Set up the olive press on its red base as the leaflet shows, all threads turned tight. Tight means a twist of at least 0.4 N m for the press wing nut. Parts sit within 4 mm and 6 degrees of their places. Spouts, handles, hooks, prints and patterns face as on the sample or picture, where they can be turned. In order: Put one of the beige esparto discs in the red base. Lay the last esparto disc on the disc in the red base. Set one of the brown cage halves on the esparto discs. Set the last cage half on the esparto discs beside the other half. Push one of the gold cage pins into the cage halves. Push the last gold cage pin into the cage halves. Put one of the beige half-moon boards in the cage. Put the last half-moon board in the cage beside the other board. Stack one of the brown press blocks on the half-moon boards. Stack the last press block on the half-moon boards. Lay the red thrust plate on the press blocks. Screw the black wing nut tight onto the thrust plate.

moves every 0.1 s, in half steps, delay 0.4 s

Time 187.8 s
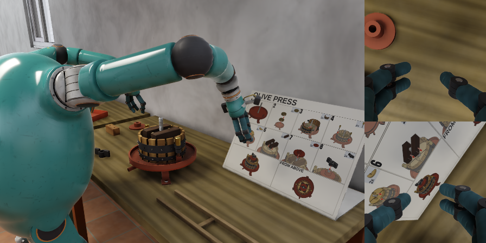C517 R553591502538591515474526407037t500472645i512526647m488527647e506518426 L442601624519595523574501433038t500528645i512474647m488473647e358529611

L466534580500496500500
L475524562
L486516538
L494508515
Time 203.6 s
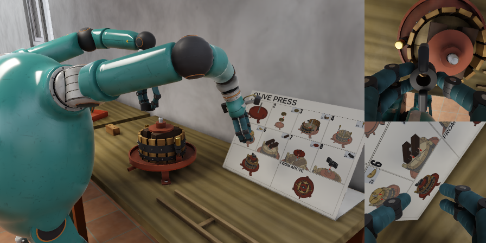C517 R554591502538591515474526407037t500472645i512526647m488527647e506518426 L468573538499600500571501430023t500520645i512479646m488481646e405513577

L516510488501476498500
L508506494500484500500
L502502499
hold
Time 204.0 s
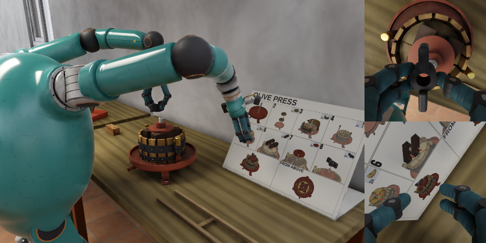C517 R553591502538591515474526407037t500472645i512526647m488527647e506518426 L475574533499600500587500451023t500520645i512479646m488481646e410513570

hold
L500502500502502501500
L501506498503504503500
L501510498503506503500
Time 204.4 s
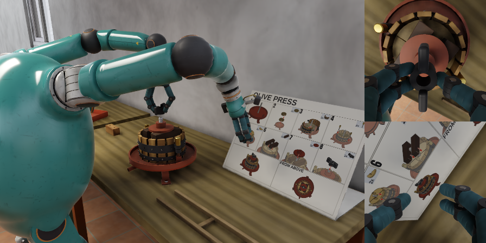C517 R553591502538591515474526407037t500472645i512526647m488527647e506518426 L477576532500600500593500463023t500520645i512479646m488481646e411514567

L500510500503504503500
L500508500
L500508500
L500508500
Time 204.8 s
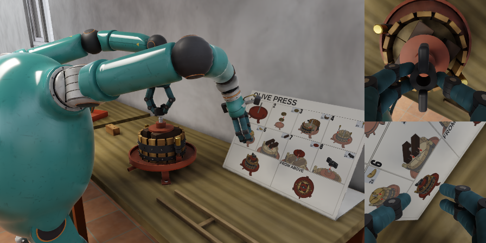C517 R553591502538591515474526407037t500472645i512526647m488527647e506518426 L477577531499600501592502461023t500520645i512479646m488481646e412514567

L500508500500508500500
L498504501502542501500
L496504501502578501500t500470485i500528487m500524490
L496504501500596500500
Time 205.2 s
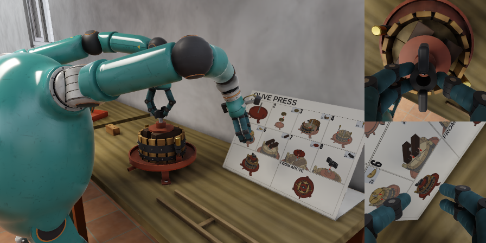C517 R553591502538591515474526407037t500472645i512526647m488527647e506518426 L477579532498600502591503460023t500520645i512479646m488481646e413515566

L496504501499600502500
L495504503501602502500
L495504503502602501500
L497504503500600500500
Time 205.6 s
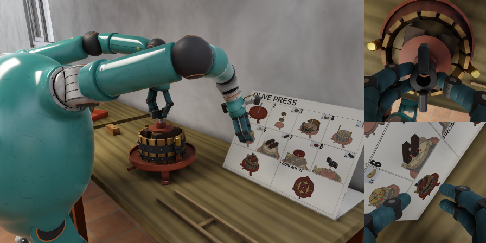C517 R554591502538591515474526407037t500472645i512526647m488527647e506518426 L477579531499600504570503428023t500520644i512479646m488481646e413516566

L497504503500592500500
L497506503502560501500
L497510503502532501500
L497510503500550500500
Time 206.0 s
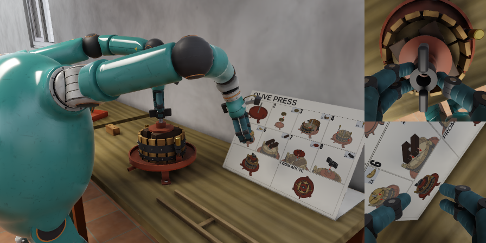C517 R554591502538591515474526407037t500472645i512526647m488527647e506518426 L476580531502600504502503400023t500520644i512479646m488481646e412518569

L498510506499584502500
L498510506501604502500
L498510506502602501500
L499510504502564501500
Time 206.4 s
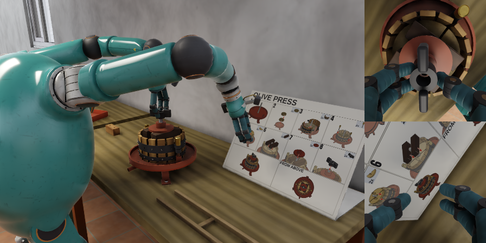C517 R553591502538591515474526407037t500472645i512526647m488527647e506518426 L476580532503600503462504408022t500520644i512479646m488481645e411520570

L499510504500524500500
hold
hold
L499506502501500502500t500477490i500522492m500517494
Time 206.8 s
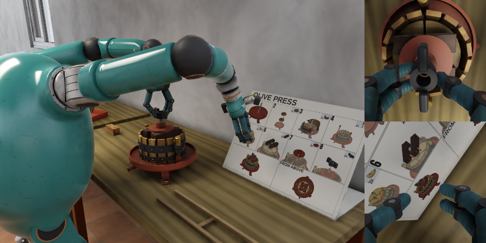C517 R553591502538591515474526407037t500472645i512526647m488527647e506518426 L476580532504600500411504454022t500520644i512479646m488482645e411522572

L499502502t500492497i500508498m500506498
Lt500501500i500499500m500499500
L497500503t500502500i500498500m500498500
L494492513499500504500t500502500i500497500m500497500
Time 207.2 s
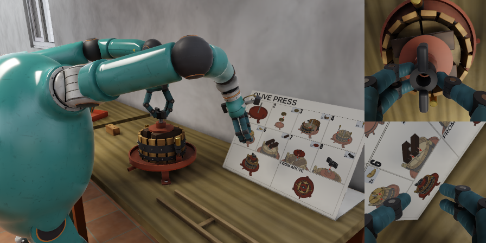C517 R553591502538591515474526407037t500472645i512526647m488527647e506518426 L476580532505600500409504458022t500520644i512479646m488482645e410523573

L496484522498500508500t500503500i500497500m500496500
L505486535t500512501i500488500m500487501
L516496542t500520501i500481500m500479501
L536502543t500523501i500478500m500476501
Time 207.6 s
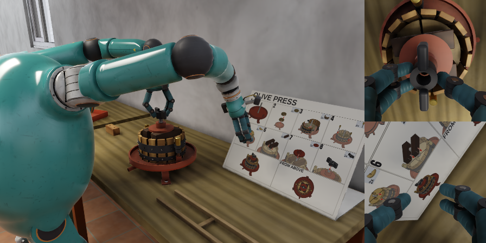C517 R553591502538591515474526407037t500472645i512526647m488527647e506518426 L476580533503600500409503458027t500522645i512476647m488480646e411522573

L555502536502500501500t500517500i500485500m500483500
L567502514
L567502489t500503499
L554502463
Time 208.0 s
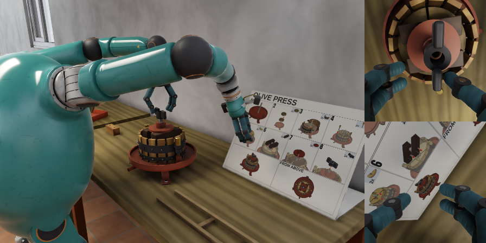C517 R553591502538591515474526407037t500472645i512526647m488527647e506518426 L478577540500600499409500458056t500537646i512462647m488464647e410522573

L535500441m500499500
L507502429
L482502437t500505500
L461502460t500505500
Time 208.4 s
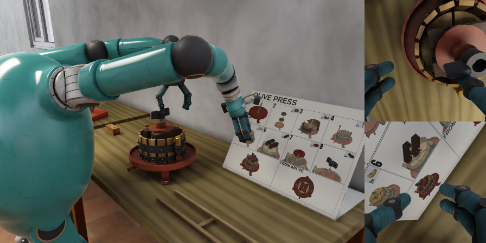C517 R553591502538591515474526407037t500472645i512526647m488527647e506518426 L492578542500600500409500458079t500548645i512451647m488452647e419524554

L448502486t500504500
L446502514
L453502535
L471502552
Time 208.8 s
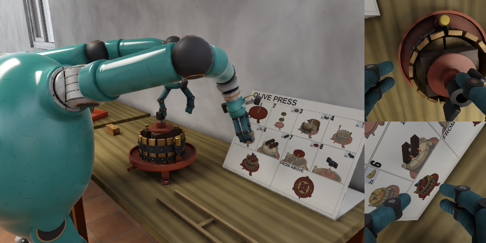C517 R554591502538591515474526407037t500472645i512526647m488527647e506518426 L491578530500600501409500458081t500549645i512451647m488451647e420524550

L492502562
L519502559t500500501
L541502546t500498501
L556502521
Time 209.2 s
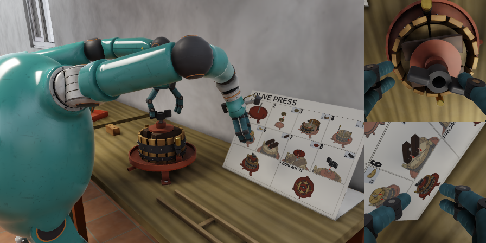C517 R553591502538591515474526407037t500472645i512526647m488527647e506518426 L481578534501600501409501458084t500552645i512451647m488451647e414522566

L560500500t500496500
L550500474t500495500
L538500459
L519502447t500496500
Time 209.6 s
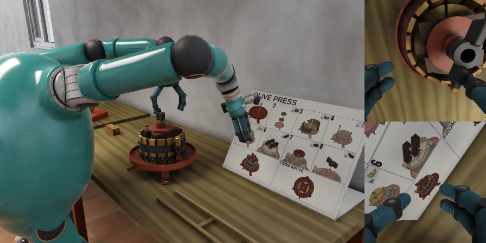C517 R553591502538591515474526407037t500472645i512526647m488527647e506518426 L486579545500600500409500458086t500554646i512451647m488451647e414524568

L498502439
L475502446
L456502463
L446502485t500502500
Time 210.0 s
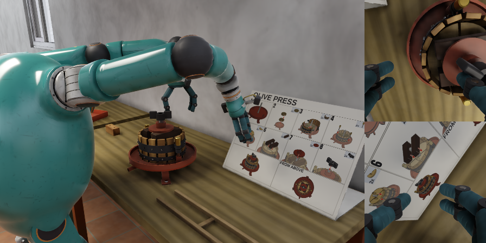C517 R553591502538591515474526407037t500472645i512526647m488527647e506518426 L496579539500600500409500458081t500550646i512451647m488451647e421526546

L441502511
L447502533t500503500
L465502553t500504499
L490502559
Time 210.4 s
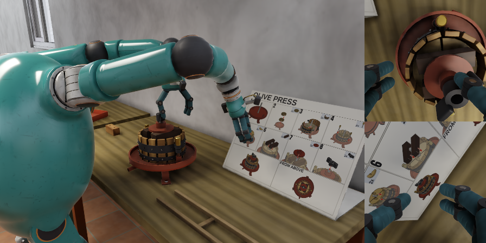C517 R554591502538591515474526407037t500472645i512526647m488527647e506518426 L489579529500600501409501458078t500547646i512451647m488451647e419524553

L517502559
L542502544
L558502522
L560500500t500498501
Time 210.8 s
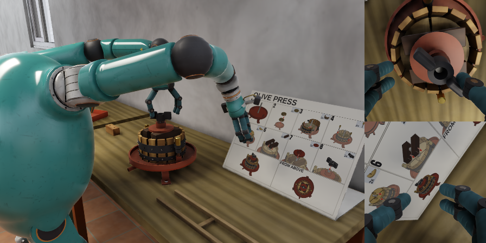C517 R553591502538591515474526407037t500472645i512526647m488527647e506518426 L480580537501600500409501458082t500551645i512451647m488451647e413523569

L550500476t500497501
L538500460t500496501
L519500447
L500502440
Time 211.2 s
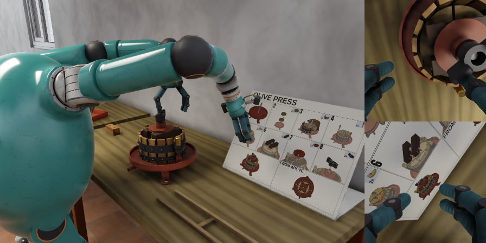C517 R553591502538591515474526407037t500472645i512526647m488527647e506518426 L489580545500600500409500458085t500553645i512451647m488451647e416525564

L479502449t500499500
L462502463
L456502480t500501500
L456502492
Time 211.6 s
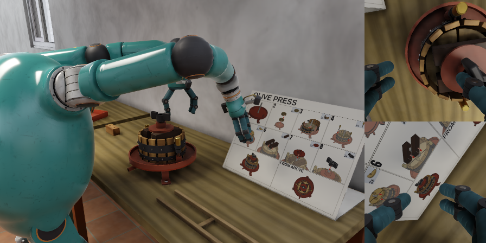C517 R554591502538591515474526407037t500472645i512526647m488527647e506518426 L495580536500600500409500458080t500549646i512451647m488451647e421527545

L464502503t500503500
L475500508
L485500508t500503499
hold
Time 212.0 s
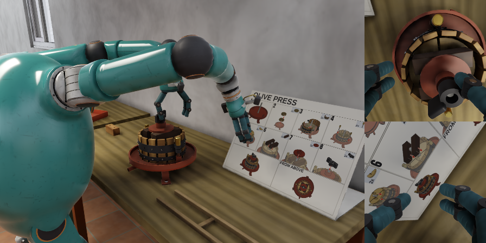C517 R553591502538591515474526407037t500472645i512526647m488527647e506518426 L488581529500600501409501458079t500548646i512451647m488451647e419524555

Lt500502499
hold
hold
L494500507t500501500
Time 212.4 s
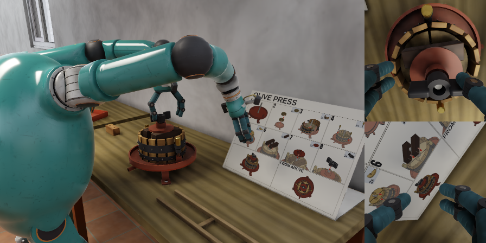C517 R553591502538591515474526407037t500472645i512526647m488527647e506518426 L483581530500600500409501458081t500550645i512451647m488451647e416524563

L485500517
L481500530
L485500541
L499502549t500500501
L518502557t500499501
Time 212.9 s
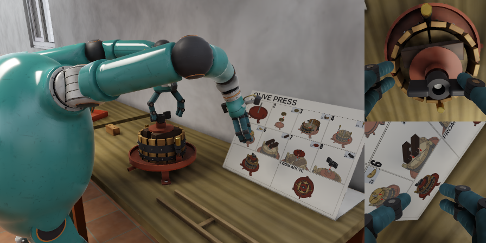C517 R554591502538591515474526407037t500472645i512526647m488527647e506518426 L483581530500600500409500458082t500551645i512451647m488451647e415524564

L539502548
L555500527t500497500
L558500501
L553500479t500496500
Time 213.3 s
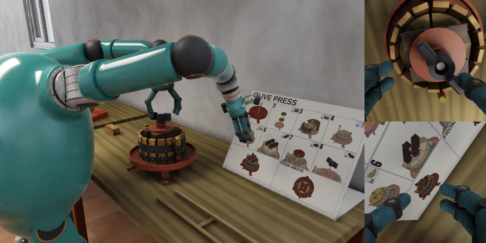C517 R553591502538591515474526407037t500472645i512526647m488527647e506518426 L480581538500600500409500458084t500552645i512451647m488451647e412524570

L541500463
L522502448
L506502441
L493502450
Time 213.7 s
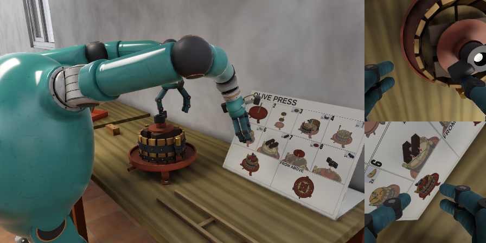C517 R553591502538591515474526407037t500472645i512526647m488527647e506518426 L490581545500600500409499458083t500552646i512451647m488451647e417526560

L482500466
L480500482t500501500
L484500490t500502500
L491500495t500503500
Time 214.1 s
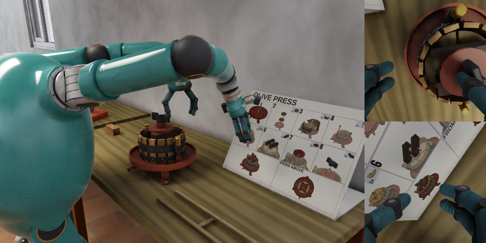C517 R554591502538591515474526407037t500472645i512526647m488527647e506518426 L495582535500600500409500458080t500548646i512451647m488451647e422527544

hold
Lt500504500
Lt500505500
L499500498t500505499
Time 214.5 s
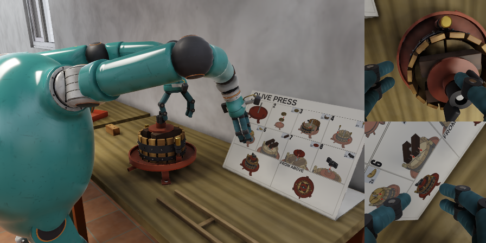C517 R553591502538591515474526407037t500472645i512526647m488527647e506518426 L492582530500600500409500458078t500547646i512451647m488451647e420526551

L495500497t500506499
L491500495
L488500497t500507499
L490500497
Lt500509500
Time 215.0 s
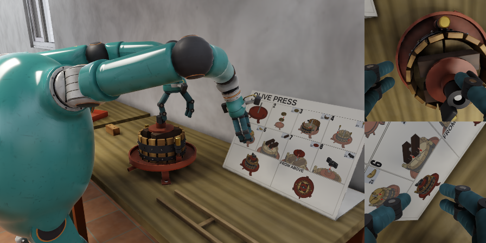C517 R554591502538591515474526407037t500472645i512526647m488527647e506518426 L492582530500600500409500458079t500548646i512451647m488451647e420526551

Lt500510500
Lt500511500
L493502496t500512499
Lt500513499
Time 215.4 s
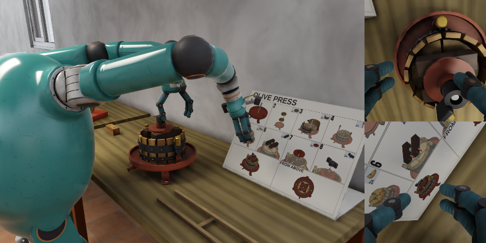C517 R554591502538591515474526407037t500472645i512526647m488527647e506518426 L491582529500600500409500458077t500546645i512451647m488451647e419525553

hold
L497498497t500514498
L508492500t500514498
L516476502t500514498
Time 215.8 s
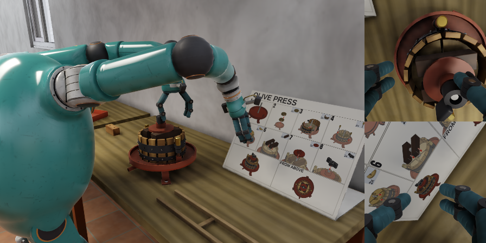C517 R554591502538591515474526407037t500472645i512526647m488527647e506518426 L491581529500600500410500457078t500546646i512451647m488451647e419525553

L510452503
L500432508
L491426525t500499500
L484430543t500492501
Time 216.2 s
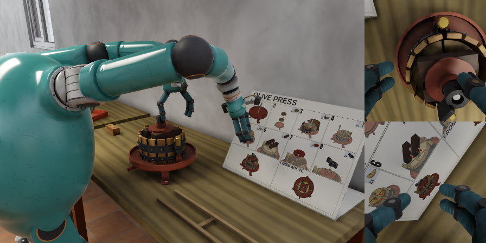C517 R554591502538591515474526407037t500472645i512526647m488527647e506518426 L492581529500600500409500458085t500553645i512451647m488451647e420525551

L479440556t500490501
L477448562
L480460551
L486472536
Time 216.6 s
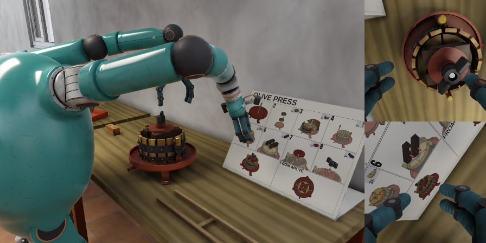C517 R553591502538591515474526407037t500472645i512526647m488527647e506518426 L492566533500600500409500458091t500559644i512451647m488451647e420519548

L493488517
hold
hold
L500500500
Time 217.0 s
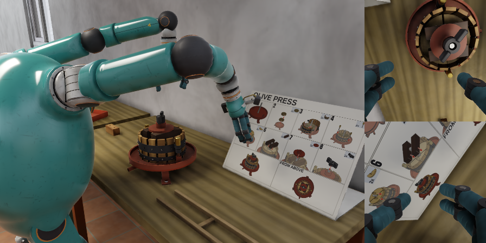C517 R553591502538591515474526407037t500472645i512526647m488527647e506518426 L487556545500600500409500458082t500551645i512451647m488451647e415513557

hold
hold
hold
hold
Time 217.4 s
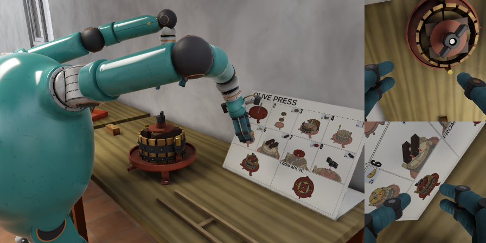C517 R553591502538591515474526407037t500472645i512526647m488527647e506518426 L487555546500600500409500458082t500551645i512451647m488451647e415512559

hold
hold
hold
hold
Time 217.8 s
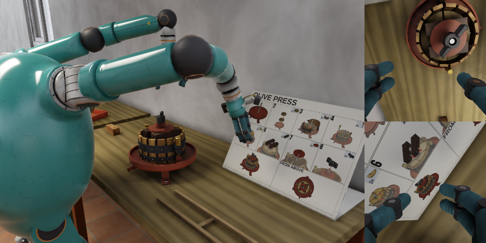C517 R553591502538591515474526407037t500472645i512526647m488527647e506518426 L487555546500600500409500458082t500551645i512451647m488451647e415512559

done
